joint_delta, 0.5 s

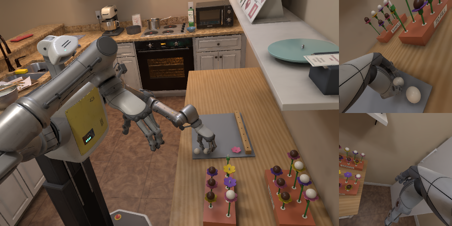R joints 111 76 -65 120 -88 103 -95, 464 -198 1348, 0 0 -100, 95 -32 0, 104, tips 9 -10 133, 25 112 135, 7 113 135, -11 113 131. L joints 2 51 -24 117 33 -57 23, 532 355 836, 0 0 -100, -95 30 0, 22, tips 15 -31 134, 25 -69 135, 7 -69 135, -11 -43 68. Torso joints 799. Base. Camera 754 -713 1776, -31 79 -53, 95 30 -11

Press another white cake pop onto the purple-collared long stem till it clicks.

Rt500500500i500500500 L507510506520509480511484t501487497i499509498m499505499r500498494 B500500500
